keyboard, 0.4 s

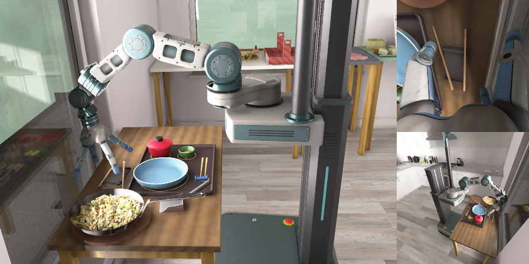R -370 632 1214, 16 99 -1, -65 11 76, 146, tips 0 -85 161, 114 0 147, 0 80 162, -111 0 149. Base. Camera 693, -2 40 92, 100 4 0

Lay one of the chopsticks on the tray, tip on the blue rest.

> z7 thumb 0 6 -1 index 3 0 -3 middle 0 -8 -1 ring -6 0 -5
